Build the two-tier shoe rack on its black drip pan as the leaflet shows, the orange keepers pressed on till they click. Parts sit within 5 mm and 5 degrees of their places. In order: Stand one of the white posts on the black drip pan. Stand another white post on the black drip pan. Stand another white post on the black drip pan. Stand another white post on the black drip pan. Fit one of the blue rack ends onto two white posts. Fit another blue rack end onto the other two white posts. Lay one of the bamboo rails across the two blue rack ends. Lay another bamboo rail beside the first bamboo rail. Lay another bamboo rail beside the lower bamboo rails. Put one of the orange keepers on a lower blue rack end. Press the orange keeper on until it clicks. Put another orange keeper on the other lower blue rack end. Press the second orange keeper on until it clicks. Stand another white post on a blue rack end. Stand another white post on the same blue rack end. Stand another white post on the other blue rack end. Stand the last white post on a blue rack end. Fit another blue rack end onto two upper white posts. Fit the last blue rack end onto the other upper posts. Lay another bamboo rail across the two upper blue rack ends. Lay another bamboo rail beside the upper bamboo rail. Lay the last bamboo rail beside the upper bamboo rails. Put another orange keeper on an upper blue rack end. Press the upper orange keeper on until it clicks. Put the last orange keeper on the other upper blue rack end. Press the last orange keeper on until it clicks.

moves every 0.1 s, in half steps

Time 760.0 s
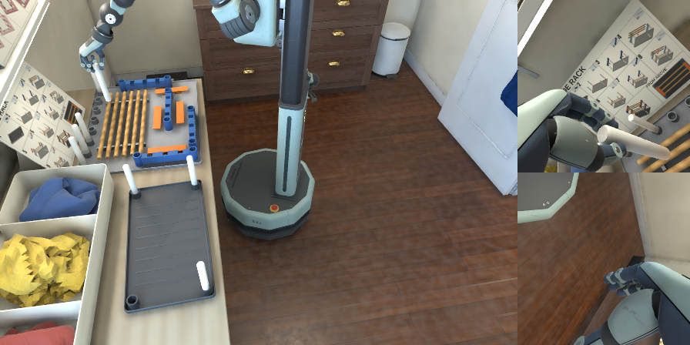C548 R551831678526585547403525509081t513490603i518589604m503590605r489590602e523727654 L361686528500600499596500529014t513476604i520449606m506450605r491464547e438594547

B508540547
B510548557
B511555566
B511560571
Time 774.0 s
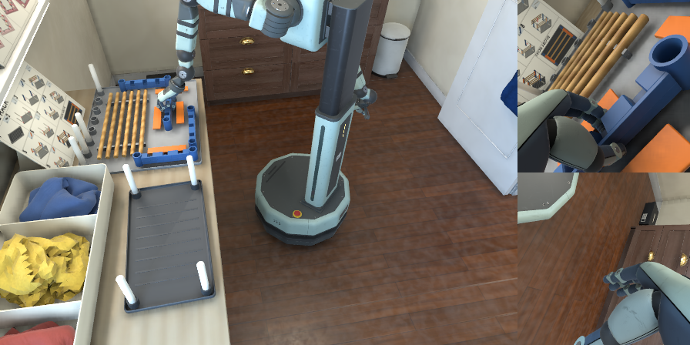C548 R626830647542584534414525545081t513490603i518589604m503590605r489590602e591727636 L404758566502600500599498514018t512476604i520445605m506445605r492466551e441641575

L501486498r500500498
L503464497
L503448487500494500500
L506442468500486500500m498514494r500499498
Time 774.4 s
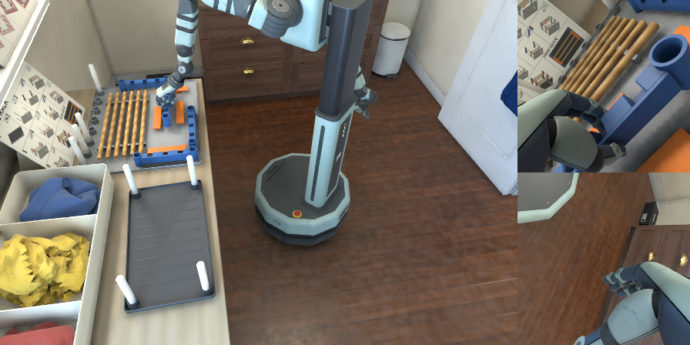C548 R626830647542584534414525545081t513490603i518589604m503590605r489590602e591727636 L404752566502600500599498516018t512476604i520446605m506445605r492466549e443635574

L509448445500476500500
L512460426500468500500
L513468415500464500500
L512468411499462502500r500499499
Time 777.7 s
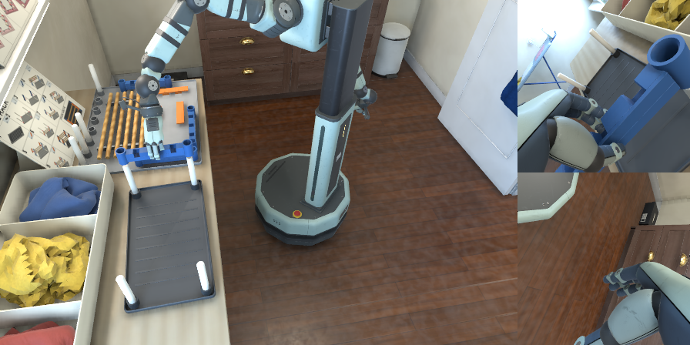C548 R626830647542584534414525545081t513490603i518589604m503590605r489590602e591727636 L418716459500600500480500598018t512476604i520445605m505445605r492464547e452624527

hold
L499506504501500498500
L498516506
L499528504501498498500
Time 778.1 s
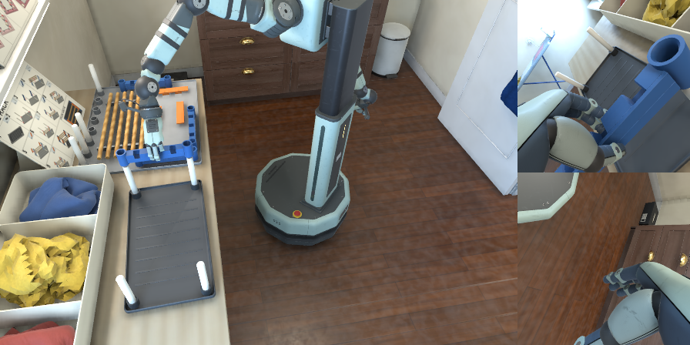C548 R626830647542584534414525545081t513490603i518589604m503590605r489590602e591727636 L418717459501600501480499598018t512476604i520445605m505445605r492464547e451626527

L502536501
L503538500
L502534501
L503520503
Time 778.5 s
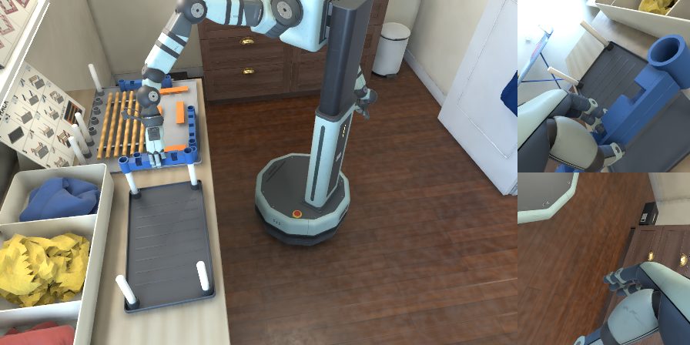C548 R626830647542584534414525545081t513490603i518589604m503590605r489590602e591727636 L418726459501600501479499598018t512476604i520445605m505445605r492464547e450631525

L503506503
hold
hold
L502498501t502478491i498512496m500510496
L503496503t501492498i499504499m500504499
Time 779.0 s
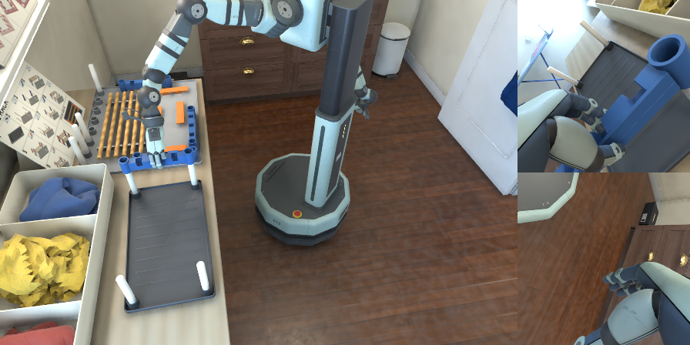C548 R626830647542584534414525545081t513490603i518589604m503590605r489590602e591727636 L418726459501600501479499598018t512476604i520445605m505445605r492464547e449632525

L502494504t500501500i500499500m499500500
L503490503m500499500
L502476501i500499500
L502462501t500500499i500499500m500499500
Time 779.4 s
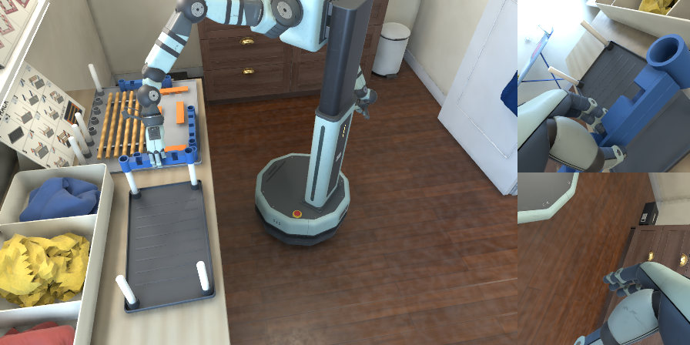C548 R626830647542584534414525545081t513490603i518589604m503590605r489590602e591727636 L418725460501600501479499598022t512479604i520444605m505444605r492464547e450630525

L501452506t500502500i500497500m500497500
L501452514t500507500i500493500m500493500r500501502
L496464536t500510500i500491500m500491500r500502505
L494478557500502500500t501510500i500491500m500490500r500502507
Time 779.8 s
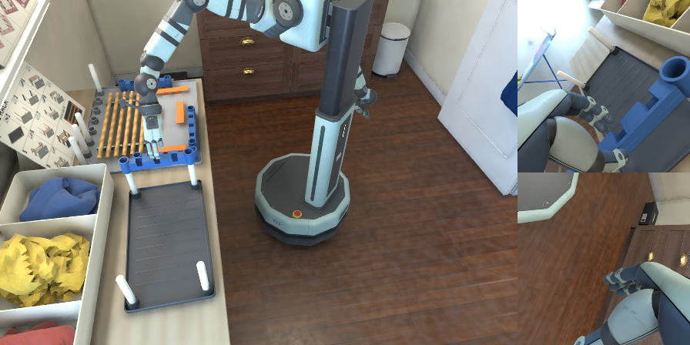C548 R626830647542584534414525545081t513490603i518589604m503590605r489590602e591727636 L418716461501600501479499598031t512482604i520438605m505439605r492465548e451623529

L492492566m500494500r500501505
L493502565498502499500t500503500r500500504
L493530562498502499500
L493558559500504500500
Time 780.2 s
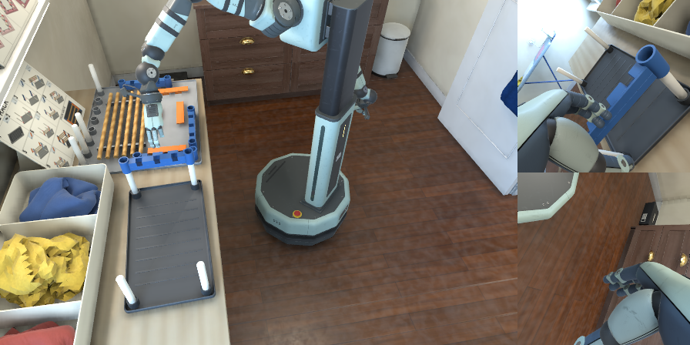C548 R626830647542584534414525545081t513490603i518589604m503590605r489590602e591727636 L415717476501600500481500598047t513490604i520431605m505431605r492466555e450621536

L494578560500504500500
L493584565500504500500
L495584566
L495578563500502500500
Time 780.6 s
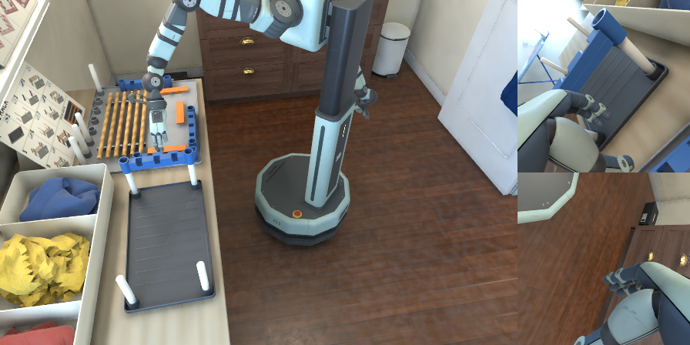C548 R626830647542584534414525545081t513490603i518589604m503590605r489590602e591727636 L414734489501600500483500599047t512490604i520431605m505431605r492466555e444631540

L496562549500502500500
L498542534
L500522518
hold
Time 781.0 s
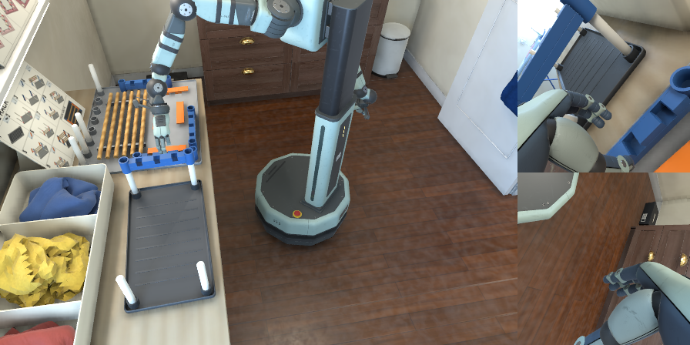C548 R626830647542584534414525545081t513490603i518589604m503590605r489590602e591727636 L413744496502600500484500599047t512490604i520431605m505431605r492466555e441638544

hold
hold
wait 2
L503496500
L504496498
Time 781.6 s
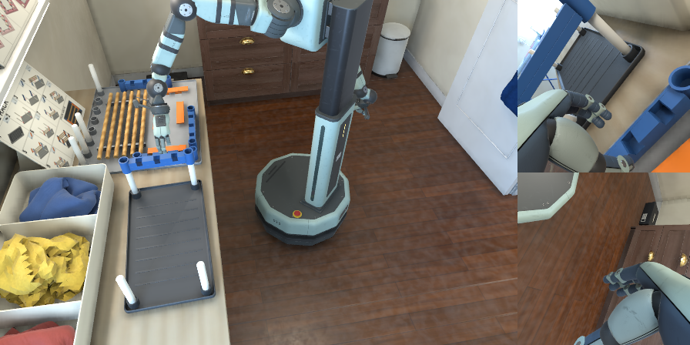C548 R626830647542584534414525545081t513490603i518589604m503590605r489590602e591727636 L413744496501600500484500599047t512490604i520431605m505431605r492466555e441638544

hold
L503498500
hold
L502500501t500497500i500502500m500502500
L501514498t500494500i500505500m500505500
L503528497500502503500
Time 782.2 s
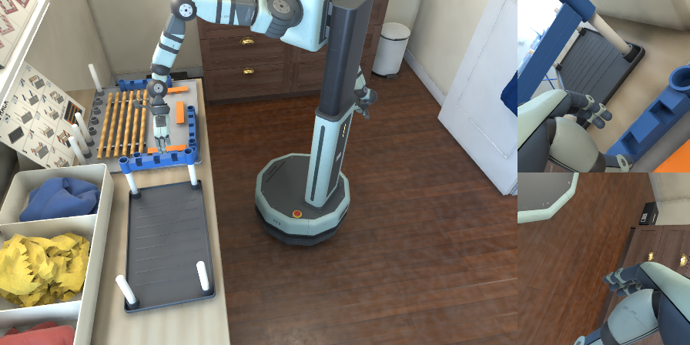C548 R626830647542584534414525545081t513490603i518589604m503590605r489590602e591727636 L413745496501600500484500599042t513488604i520433605m505433605r492466555e441639544

L503544497t500495500i500505500m500505500
L503552500500500500500t500496500i500505500m500505500
L502548501t500497500i500505500m500505500
L503534503t500497500i500505500m501505500
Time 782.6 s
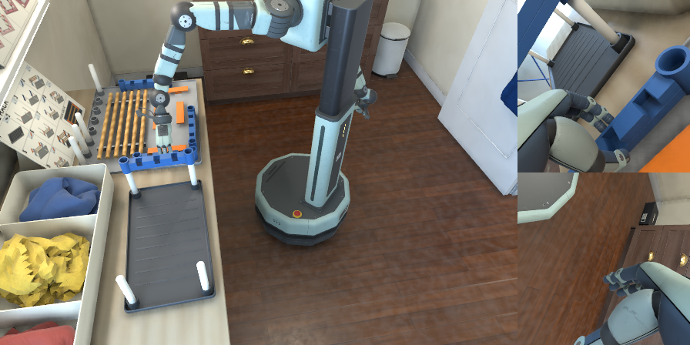C548 R626830647542584534414525545081t513490603i518589604m503590605r489590602e591727636 L413755496501600500485500599031t513483604i520440605m505440605r492466555e439648544

L503518503t500497500i500505500m501505500
L504508501t500496500i500505500m500505500
Li500503500m500505500
Lt500496500i500499500m500499500
